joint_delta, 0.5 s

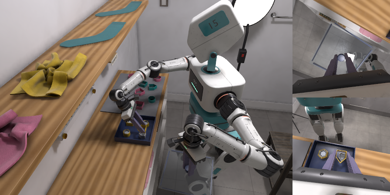R joints 97 -10 -106 35 -46 100 63, 459 61 71, -48 15 -87, 31 95 -1, 41. L joints 121 88 -94 114 103 -115 42, 321 440 168, -1 0 -100, 25 -97 0, 29. Torso joints 318. Base. Camera 567 983 985, -12 -79 -60, -99 17 -3

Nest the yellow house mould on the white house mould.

R500508503521504475532496 L500500501500500499500490
